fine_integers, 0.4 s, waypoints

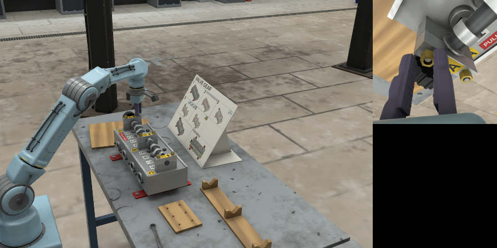R 602 267 185, -1 -1 -100, -64 -77 1, 20. Base. Camera 83 -1295 922, 39 81 -43, 90 -43 1
60196,26715,18480,29451,-10679,-53,2020,0,0,0

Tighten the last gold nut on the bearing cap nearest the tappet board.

60197,26716,18538,29456,-10663,-52,20,5,-3,-1
